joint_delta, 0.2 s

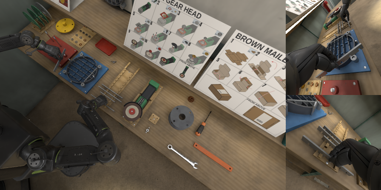R joints 103 57 -115 134 46 -70 89, 454 -176 28, 0 1 -100, 100 -1 0, 0, tips 12 33 104, 20 44 106, 5 44 105, -8 34 51, -18 34 46. L joints 105 64 -102 101 120 -55 -38, 515 223 118, 3 -7 -100, -40 91 -7, 0, tips 13 -33 104, 20 -43 105, 5 -44 105, -8 -36 47, -18 -35 43. Torso joints 613. Base. Camera 350 -560 1013, 29 18 -94, 57 -82 2

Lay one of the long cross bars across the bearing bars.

R501501500501501499500500t506536476i495478488m499482488r500500498l500500498 L501500500501500500501501t506466480i493524484m498518488r500501500l500500500 B500500500
